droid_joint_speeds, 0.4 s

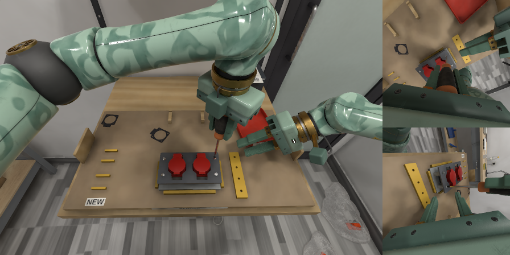R joints 80 67 -90 118 138 -49 38, 401 -141 122, -1 82 -57, -1 57 82, 42. L joints 97 0 -78 93 135 -128 -85, 398 -66 200, 1 1 -100, -69 -72 -1, 30. Torso joints 319. Base. Head 0 50. Camera 150 0 501, 64 0 -77, 0 -100 0

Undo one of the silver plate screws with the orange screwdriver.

[-0.01, 0.00, 0.00, 0.00, -0.01, 0.01, 0.00, 0.62, 0.31, 0.05, -0.34, -0.01, 0.01, 0.55, 1.88, 1.00, 0.003, 0.000, 0.000, 0.000, 0.00, 0.00]
